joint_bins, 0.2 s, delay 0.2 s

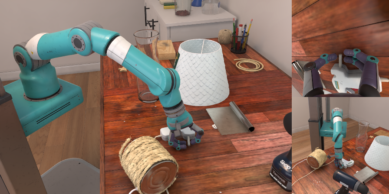R joints 83 64 53 -8 50 137, 149 -599 8, 11 -32 -94, -54 78 -33, 13, tips 0 -14 108, 10 14 109, -10 13 109. Torso joints 462. Camera -403 -881 573, 66 53 -53, 60 -80 -5

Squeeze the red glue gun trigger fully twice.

124 140 104 109 145 136 33 128 128 128 128 128 128 128 128 128 128
